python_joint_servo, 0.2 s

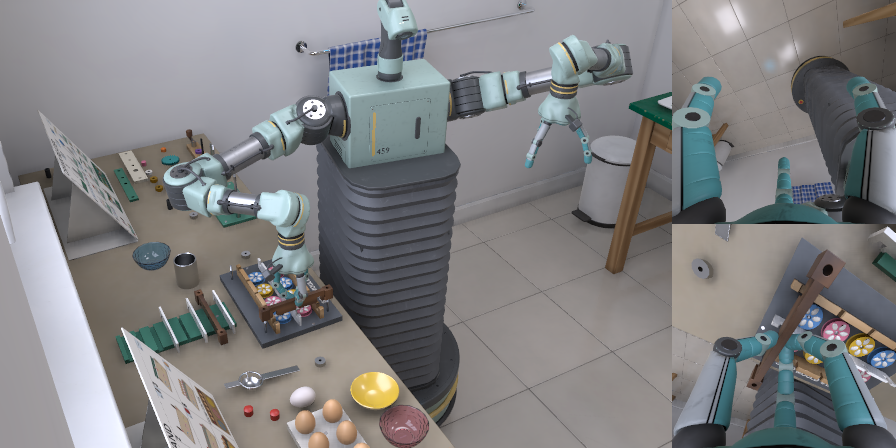R joints 57 73 -60 127 -138 112 7, 375 -358 87, 7 1 -100, -99 -15 -7, 4, tips 0 -15 146, 8 5 144, -3 5 145. L joints 125 58 -89 118 -111 138 -58, 358 289 354, 0 0 -100, 34 -94 0, 142, tips 0 82 147, 71 -41 147, -71 -41 147. Torso joints 325. Base. Camera 1670 -656 1200, -79 24 -56, 30 95 -1
right.servo_j([0.989, 1.267, -1.040, 2.217, -2.408, 1.951, 0.114])
right.gripper.move(0.004)
right.move_thumb(0.000, -0.015, 0.146)
right.move_index(0.008, 0.005, 0.144)
right.move_middle(-0.003, 0.005, 0.145)
left.servo_j([2.174, 1.019, -1.553, 2.052, -1.939, 2.403, -1.014])
left.gripper.move(0.142)
left.move_thumb(0.000, 0.082, 0.147)
left.move_index(0.071, -0.041, 0.147)
left.move_middle(-0.071, -0.041, 0.147)
torso.move(0.325)
base.move(0.000, 0.000, 0.000)

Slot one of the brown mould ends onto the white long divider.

right.servo_j([0.973, 1.265, -1.044, 2.215, -2.414, 1.933, 0.123])
right.gripper.move(0.005)
right.move_thumb(0.000, 0.002, 0.137)
right.move_index(-0.010, -0.005, 0.131)
right.move_middle(0.016, -0.009, 0.129)
